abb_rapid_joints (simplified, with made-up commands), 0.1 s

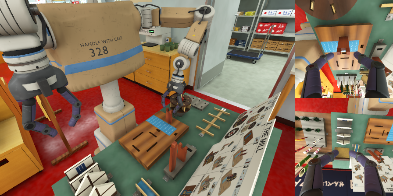R joints 139 45 -123 124 -75 30 73, 320 -311 362, 0 0 -100, 0 100 0, 26, tips 0 -22 146, 0 21 146. L joints 92 34 -124 119 -42 -9 -15, 292 162 130, -2 -30 -95, 100 -3 -1, 52, tips 0 35 146, 0 -34 146. Torso joints 619. Base. Camera 646 -341 597, -60 58 -55, 72 70 -4
T_ROB_R: MoveAbsJ [139.3,45.0,-123.0,124.0,-74.9,29.5,73.0], v10, fine, tool0;
T_ROB_R: g_MoveTo 26.2;
T_ROB_R: Set_thumb [0.0,-22.0,145.6];
T_ROB_R: Set_index [0.0,20.8,146.1];
T_ROB_L: MoveAbsJ [92.0,34.5,-124.2,119.1,-42.1,-9.4,-14.8], v10, fine, tool0;
T_ROB_L: g_MoveTo 52.0;
T_ROB_L: Set_thumb [0.0,34.5,145.8];
T_ROB_L: Set_index [0.0,-34.1,146.2];
Set_torso [618.8];
Set_base [0.0,0.0,0.0];

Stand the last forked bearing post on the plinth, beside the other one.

T_ROB_R: MoveAbsJ [139.3,45.0,-123.0,124.0,-74.9,29.5,72.9], v10, fine, tool0;
T_ROB_R: Set_thumb [0.0,-21.8,145.6];
T_ROB_R: Set_index [0.0,20.9,146.1];
T_ROB_L: MoveAbsJ [95.2,33.8,-122.3,120.0,-44.6,-6.5,-11.7], v150, fine, tool0;
T_ROB_L: g_MoveTo 52.5;
T_ROB_L: Set_thumb [0.0,34.7,145.8];
T_ROB_L: Set_index [0.0,-34.4,146.2];
